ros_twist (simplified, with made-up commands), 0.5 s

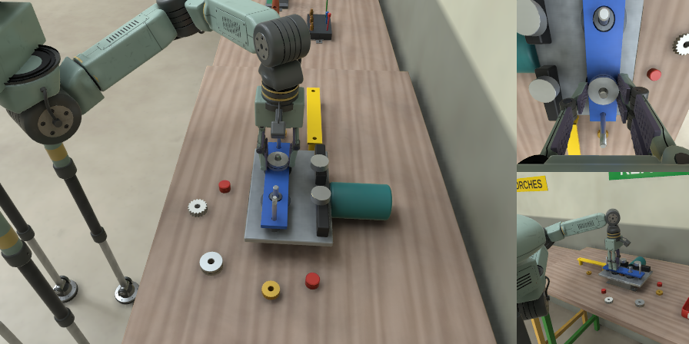R 696 -43 107, 0 0 -100, -100 0 0, 41. Base. Camera 708 -645 670, -6 70 -71, 100 7 -1

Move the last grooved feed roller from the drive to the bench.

twist: {linear: {x: 0.000, y: -0.001, z: 0.023}, angular: {x: 0.00, y: 0.00, z: 0.00}}
gripper: {position: 0.037}
cmd_vel: {linear: {x: 0.000, y: 0.000}, angular: {z: 0.000}}
